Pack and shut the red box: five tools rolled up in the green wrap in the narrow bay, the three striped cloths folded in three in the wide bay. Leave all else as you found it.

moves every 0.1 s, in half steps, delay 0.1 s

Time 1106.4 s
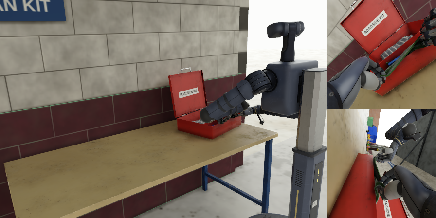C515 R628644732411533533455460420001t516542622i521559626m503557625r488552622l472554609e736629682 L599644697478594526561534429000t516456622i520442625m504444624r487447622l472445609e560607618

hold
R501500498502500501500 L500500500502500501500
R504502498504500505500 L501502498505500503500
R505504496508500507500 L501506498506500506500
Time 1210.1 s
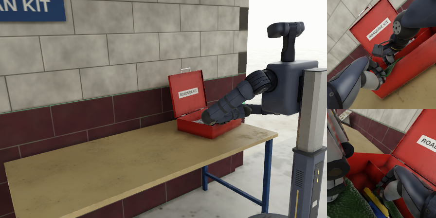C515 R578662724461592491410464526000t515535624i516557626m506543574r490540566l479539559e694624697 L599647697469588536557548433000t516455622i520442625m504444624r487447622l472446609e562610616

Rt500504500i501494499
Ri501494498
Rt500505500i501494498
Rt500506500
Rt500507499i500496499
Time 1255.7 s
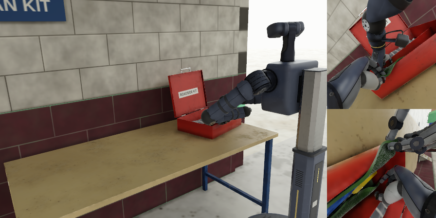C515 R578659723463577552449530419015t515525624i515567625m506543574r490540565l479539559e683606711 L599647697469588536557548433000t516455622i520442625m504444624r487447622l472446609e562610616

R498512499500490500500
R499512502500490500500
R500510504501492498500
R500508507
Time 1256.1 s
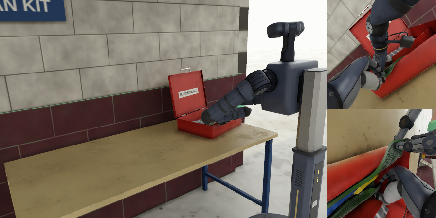C515 R578662723460577549457531415018t515524625i516570626m506543574r490540566l478539560e682606711 L599647697469588536557548433000t516455622i520442625m504444624r487447622l472446609e562610616

R501508510500498500500
R499506509
R500504507
hold
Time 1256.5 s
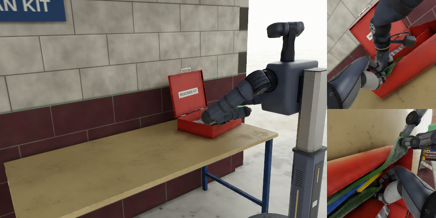C515 R578663725459577548459531415018t515524625i516570626m506543574r490540566l478539560e681606710 L599647697469588536557548433000t516455622i520442625m504444624r487447622l472446609e562610616

R501500503
hold
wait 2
R499500497
R499502495
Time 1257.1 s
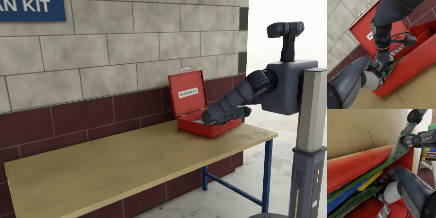C515 R578664726459577548458531415018t515524625i516570626m506543574r490540566l478539560e681606710 L599647697469588536557548433000t516455622i520442625m504444624r487447622l472446609e562610616

R497502493
hold
R498500496
R499502495
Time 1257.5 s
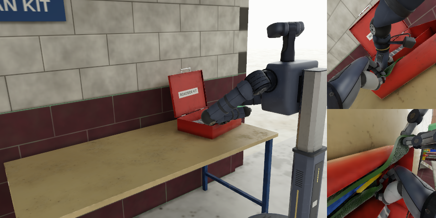C515 R577664725459577548458531415018t515524625i516570626m506543574r490540566l478539560e681606710 L599647697469588536557548433000t516455622i520442625m504444624r487447622l472446609e562610616

hold
R499500497
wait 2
Rt500505500i500494500
Rt500506500i500493500
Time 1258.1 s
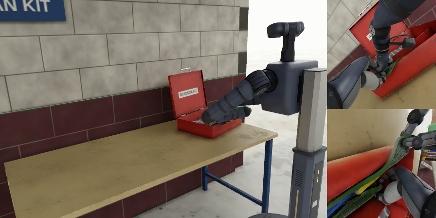C515 R577664724459577548459531415018t515524625i516570626m506543574r490540566l478539560e680606710 L599647697469588536557548433000t516455622i520442625m504444624r487447622l472446609e562610616

R501500503t500506500i500493500
Rt500505500i500493500
Rt500505500i501493500
Rt500505500i501492500
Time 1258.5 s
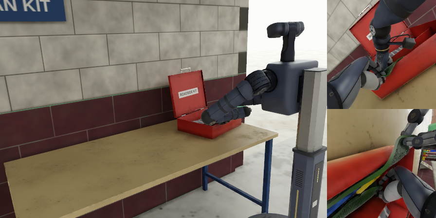C515 R577664724459577548458531415007t515530625i516562626m506543574r490540566l478539560e680606710 L599647697469588536557548433000t516455622i520442625m504444624r487447622l472446609e562610616

Rt500505499i501492499
Rt500506500i501492499
Ri501493498
Rt500506500i501493498
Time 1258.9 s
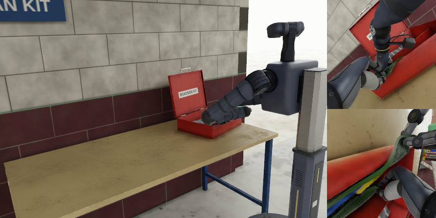C515 R577664724459577548458531415000t516535625i516554626m506543574r490540566l478539560e680606710 L599647697469588536557548433000t516455622i520442625m504444624r487447622l472446609e562610616

Rt500507498
Rt501515495i502488495m500500498r500500498l501500498
Rt501521492i503481492m500500497r500500497l501500497
Rt501523492i503479491m500500497r500500497
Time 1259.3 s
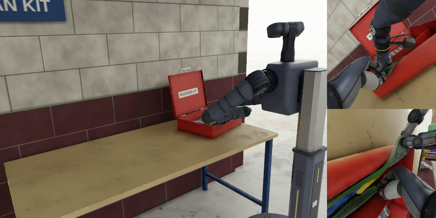C515 R577664724459577548458531415000t516535625i517552626m506543573r490540565l479539559e680606710 L599647697469588536557548433000t516455622i520442625m504444624r487447622l472446609e562610616

Rt501522492m500500497r500500497l501500497
Rm500500497r500500497
Ri502480491m500500497r500500497l501500498
R502498501m500500497r500500497l500500498
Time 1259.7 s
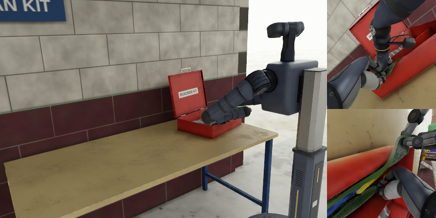C515 R577664724459577548458531415000t516535625i518551626m506543569r490540561l479539555e680606710 L599647697469588536557548433000t516455622i520442625m504444624r487447622l472446609e562610616

Rm500500497l500500498
R501500503m500500497r500501497l500500498
Rm500500497l500501498
Rm500501498
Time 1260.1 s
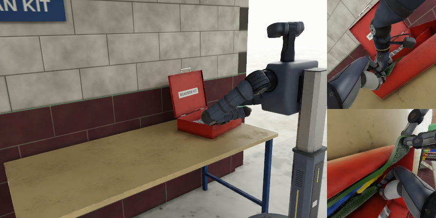C515 R577664725459577548458531415000t516535625i518551626m506543565r491541558l479539553e681606710 L599647697469588536557548433000t516455622i520442625m504444624r487447622l472446609e562610616

Rm500501498r499501499l500501499
Rl500501499
Rm500501499r500501499
Rr500501499l500501499
Rr500502499
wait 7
R500494500499502497500
R501488498
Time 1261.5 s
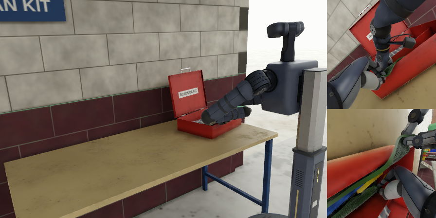C515 R577664725459577548458531415000t516535625i518551626m506545563r490543556l478542551e681606710 L599647697469588536557548433000t516455622i520442625m504444624r487447622l472446609e562610616

R500484496499502495500
R502484497497502493500
R499480497495502492500
R499480497495502492500
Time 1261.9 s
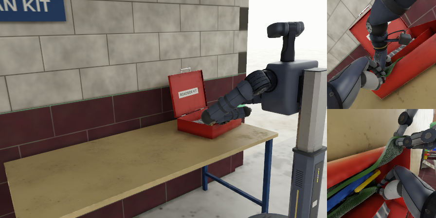C515 R578661724463579548458532415000t516535625i518551626m506545563r490543556l478542551e680604711 L599647697469588536557548433000t516455622i520442625m504444624r487447622l472446609e562610616

R500480496496502491500
R502482497496504491500
R503484495495504492500
R504486493493506491500
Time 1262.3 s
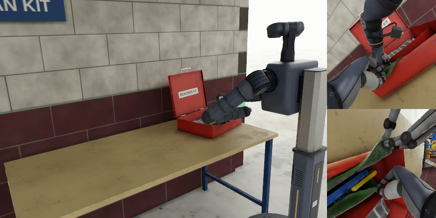C515 R578657724469583546459532415000t516535625i518551626m506545563r490543556l478542551e677602712 L599647697469588536557548433000t516455622i520442625m504444624r487447622l472446609e562610616

R504486493494506490500
R501486494493506489500
R502488492493506489500
R504488493493506489500
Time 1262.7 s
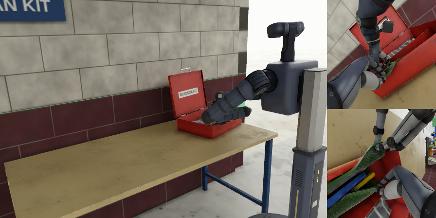C515 R579654722477587543457530415000t516535625i518551626m506545563r490543556l478542551e675599712 L599647697469588536557548433000t516455622i520442625m504444624r487447622l472446609e562610616

R504488493493506489500
R504488493494506490500
R505494491494506490500
R507498492493506489500
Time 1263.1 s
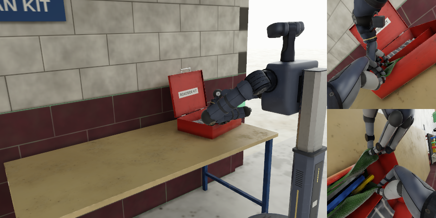C515 R580652720486591539456530415000t516535625i518551626m506545563r490543556l478542551e672597711 L599647697469588536557548433000t516455622i520442625m504444624r487447622l472446609e562610616

R507498492493508489500
R508498491493508489500
R508500491492506490500
R507500492493506491500
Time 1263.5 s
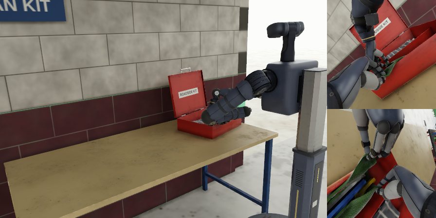C515 R582652718496594535454529416000t516535625i518551626m506545563r490543556l478542551e669596711 L599647697469588536557548433000t516455622i520442625m504444624r487447622l472446609e562610616

R507500492493506491500
R507500492495506492500
R506502494497504493500
R503500495498502496500
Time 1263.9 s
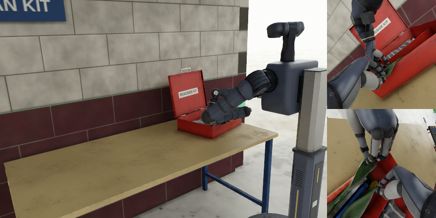C515 R584652717503595530452528417000t516535625i518551626m506545563r490543556l478542551e668595710 L599647697469588536557548433000t516455622i520442625m504444624r487447622l472446609e562610616

R501500498
R500500500498502499500
hold
R500500500500500500500
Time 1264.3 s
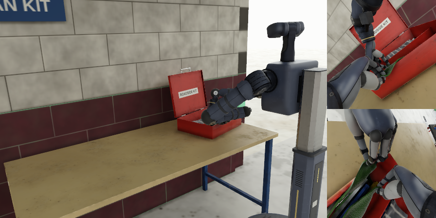C515 R584652716505596529451528417000t516535625i518551626m506545563r490543556l478542551e667595710 L599647697469588536557548433000t516455622i520442625m504444624r487447622l472446609e562610616

hold
hold
R501502498499500497500
R505504496498502496500
R506504494498504496500
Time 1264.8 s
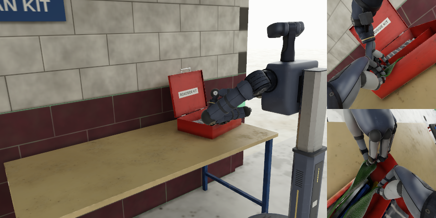C515 R584653716507596528451528417000t516535625i518551626m506545563r490543556l478542551e667595709 L599647697469588536557548433000t516455622i520442625m504444624r487447622l472446609e562610616

R509506493497504493500
R509508493497502493500
R507508492497504493500
R506508494497504493500
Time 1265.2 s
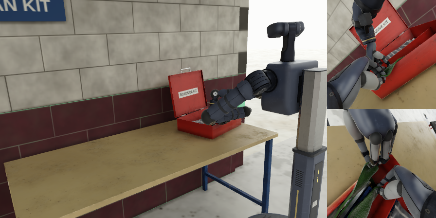C515 R586654714511596526450528418000t516535625i518551626m506545563r490543556l478542551e666595709 L599647697469588536557548433000t516455622i520442625m504444624r487447622l472446609e562610616

R506508494496504495500
R506510494496504495500
R508510495
R506510494498502496500
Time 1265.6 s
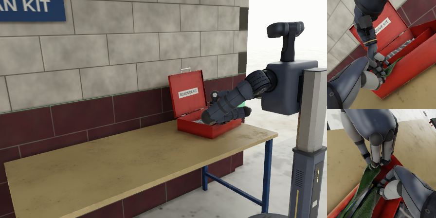C515 R588656713516596523449528419000t516535625i518551626m506545563r490543556l478542551e666596708 L599647697469588536557548433000t516455622i520442625m504444624r487447622l472446609e562610616

R508510495498504496500
R505510496
R504510498499502497500
R504506498499502497500
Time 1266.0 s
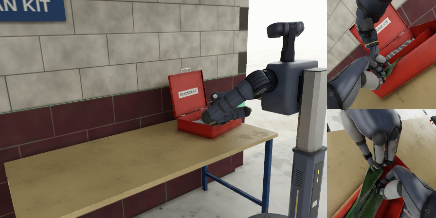C515 R589658712518596521448528419000t516535625i518551626m506545563r490543556l478542551e666597707 L599647697469588536557548433000t516455622i520442625m504444624r487447622l472446609e562610616

R504504498498502499500
hold
hold
hold
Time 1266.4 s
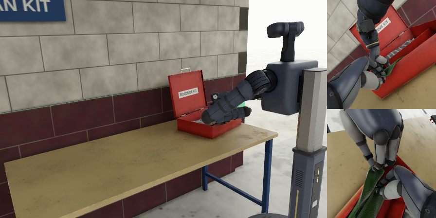C515 R589659712519596520447527420000t516536625i518551626m506545563r490543556l478542551e666598707 L599647697469588536557548433000t516455622i520442625m504444624r487447622l472446609e562610616

hold
R499502497t501519493i502483493m500500501r500499501l500500501
R499504497t500507497i500497498m500499505r500498503l501498502
R500504496t499493499i497513500m500501507r500499505l501498505
R500502496t499488499i497516499m500499509r500499505l501498507
R498502496t500486500i498519499m500499507l500499506
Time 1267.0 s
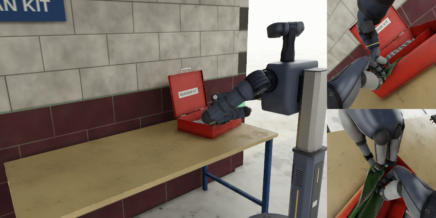C515 R589660711519596520447527420000t515535624i517555626m506545567r490542559l479540553e666598707 L599647697469588536557548433000t516455622i520442625m504444624r487447622l472446609e562610616

R498500496i499510500r500500502
R498498496t500497500i500503500r500500502
Rt500501500r500500502
R498500499i500499500r500500502
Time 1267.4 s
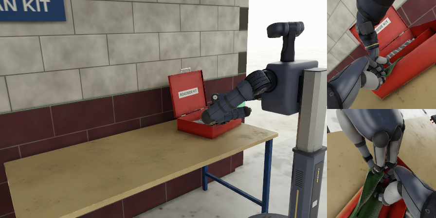C515 R589660710519596520447527420021t515522624i515571625m507544574r490541563l478539559e666598706 L599647697469588536557548433000t516455622i520442625m504444624r487447622l472446609e562610616

R498500499
Rr500499501
R500498500r500499501
hold
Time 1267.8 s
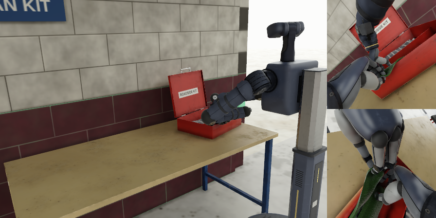C515 R589660710519596520447527420019t515523624i515571625m507544574r490541565l478539559e665598706 L599647697469588536557548433000t516455622i520442625m504444624r487447622l472446609e562610616

hold
hold
hold
R497486501t500503500i500498500
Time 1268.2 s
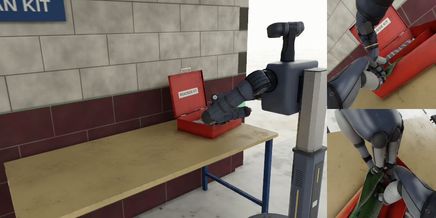C515 R589660710519596520447527420019t515523624i515571625m507544574r490540566l478539559e665598706 L599647697469588536557548433000t516455622i520442625m504444624r487447622l472446609e562610616

R496470502t501507499i501494499m500500498r500500499l501500499
R498460508500506500500t500502500i500499500m499500500r500500501l501500500
R502458513500514500500t500498500m500500501r500500501e511482521
R503460518499522502500l500500501
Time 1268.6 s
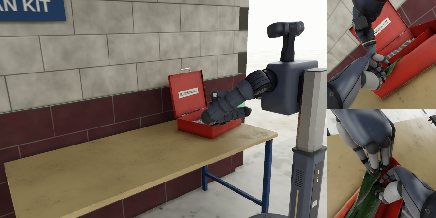C515 R588654711519596520446527421013t516528624i516567625m506544573r490540565l479539559e666596708 L599647697469588536557548433000t516455622i520442625m504444624r487447622l472446609e562610616

R503464523499526502500
R505466524497528501500
R506468525497530501500
R509472524499530502500
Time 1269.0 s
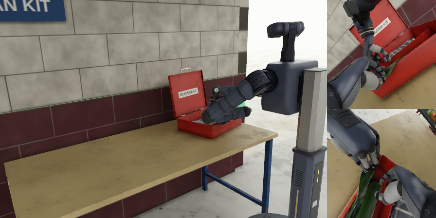C515 R589646715522596515432526432017t515524624i515569625m507544574r490540566l479539560e669593712 L599647697469588536557548433000t516455622i520442625m504444624r487447622l472446609e562609616

R511478525499530502500
R515488525497530501500
R520496526498530499500
R521498524498530499500
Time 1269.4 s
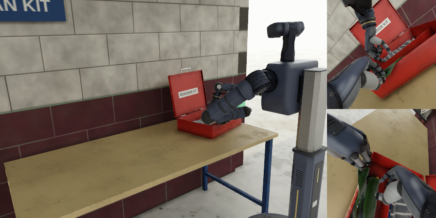C515 R591642720524597508418525449017t515524624i515569625m507544574r490540566l479539560e675593716 L599647697469588536557548433000t516455622i520442625m504444624r487447622l472446609e562609616

R521498524498530499500
R522500525498528499500
R522498525501528498500
R521498524501530498500
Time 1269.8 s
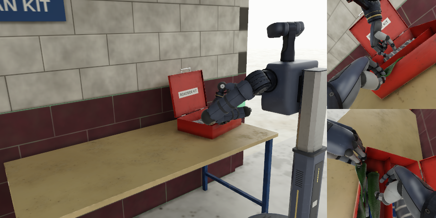C515 R596641726526597501409525468017t515524624i515569625m507544574r490540566l479539560e681595718 L599647697469588536557548433000t516455622i520442625m504444624r487447622l472446609e562609616

R521498524498530499500
R522500525498530499500
R522500525498530499500
R521498524498528499500e526496511
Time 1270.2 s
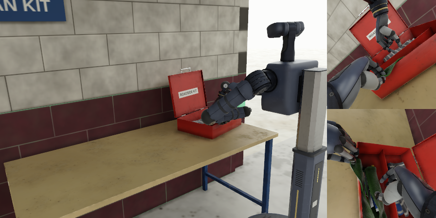C515 R601641731526596495404526490017t515524624i515569625m507544574r490540566l479539560e688596720 L599647697469588536557548433000t516455622i520442625m504444624r487447622l472446609e562609616

R522498525498528499500
R521498527499530497500
R522498525499530497500
R521498524500530500500
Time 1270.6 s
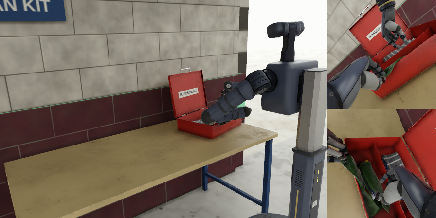C515 R606641736525596488404527511017t515524624i515569625m507544574r490540566l479539560e693596722 L599647697469588536557548433000t516455622i520442625m504444624r487447622l472446609e562609616

R521498524500530500500
R522498525498528499500
R522498525498528499500
R522500525498530499500
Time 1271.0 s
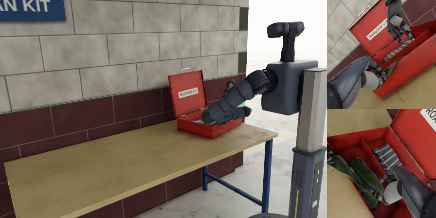C515 R610640741522596482409527532017t515524624i515569625m507544574r490540566l479539560e698596722 L599647697469588536557548433000t516455622i520442625m504444624r487447622l472446609e562609616

R522498525499530497500
R523498523499530497500
R522498525498528499500
R520500521498526499500
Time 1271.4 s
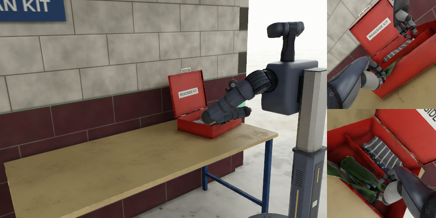C515 R615640746519595476419529551017t515524624i515569625m507544574r490540566l479539560e702597723 L599647697469588536557548433000t516455622i520442625m504444624r487447622l472446609e562609616

R517500519500524500500
R513500513500518500500
R508498510501510498500
R504498505501504498500
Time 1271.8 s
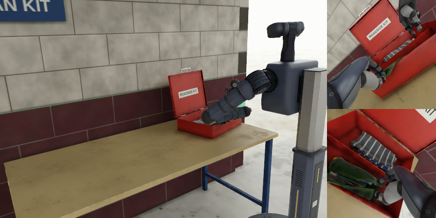C515 R619640750514595473429529564017t515524624i515569625m507544574r490540566l479539560e705597723 L599647697469588536557548433000t516455622i520442625m504444624r487447622l472446609e562609616

R500498500500502500500
hold
R500500500
hold
L499496502498502499500
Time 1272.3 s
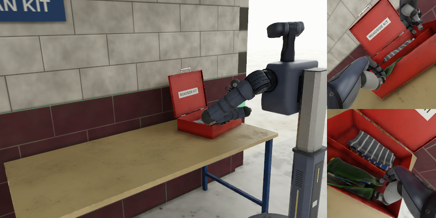C515 R619640751514595473431529566017t515524624i515569625m507544574r490540566l479539560e705597723 L599647697469588536557548433000t516455622i520442625m504444624r487447622l472446609e562609616

L495492504495502497500
L491488507494504494500
L492486509494504494500
L489486510494504494500
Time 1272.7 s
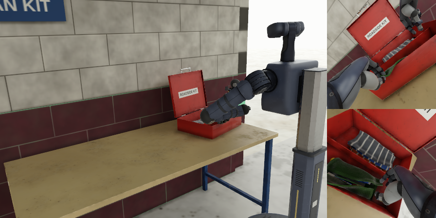C515 R619640751514595473431529566017t515524624i515569625m507544574r490540566l479539560e705597723 L598645698472590534557544430000t516455622i520442625m504444624r487447622l472446609e560608616

L489488510492506493500
L489490510491506495500
L489492510493506496500
L488494512494504494500
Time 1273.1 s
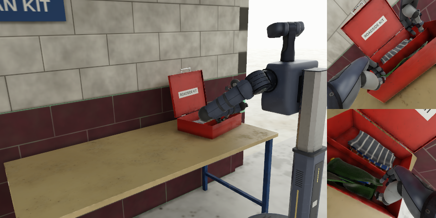C515 R619640751514595473431529566017t515524624i515569625m507544574r490540566l479539560e705597723 L596643700477593530556537426000t516455622i520442625m504444624r487447622l472446609e558605616

L487496513494504494500
L486496512493506496500
L486496512493506496500
L487496513493504496500
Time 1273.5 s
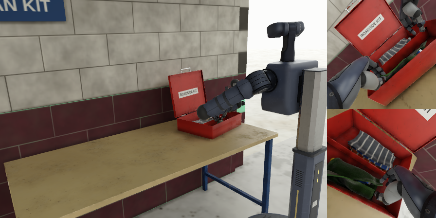C515 R619640751514595473431529566017t515524624i515569625m507544574r490540566l479539560e705597723 L593642702482595526554532422000t516456622i520442625m504444624r487447622l472446609e556602616

L488496512495504497500e489482503
L488496512496504495500
L489498510496504495500
L491498507497504498500
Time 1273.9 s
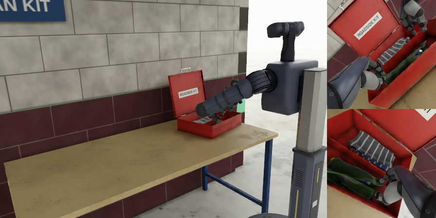C515 R619640751514595473431529566017t515524624i515569625m507544574r490540566l479539560e705597723 L591641705486596522553526419000t516456622i520442625m504444624r487447622l472446609e554599616

L495498504
L496498502498502499500
hold
hold
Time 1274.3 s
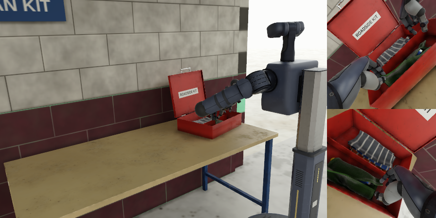C515 R619640751514595473431529566017t515524624i515569625m507544574r490540566l479539560e705597723 L590641706487597521551525418000t516456622i520442625m504444624r487447622l472446609e553598616

hold
hold
hold
L501502498
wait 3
R503502499499506497500
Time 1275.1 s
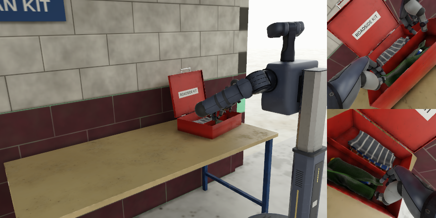C515 R619640751514595473431529566017t515524624i515569625m507544574r490540566l479539560e705597723 L590641706487597521551525418000t516456622i520442625m504444624r487447622l472446609e553598616

R504506500499514495500
R503508502497520493500
R505510503496524491500
R508510502496526491500
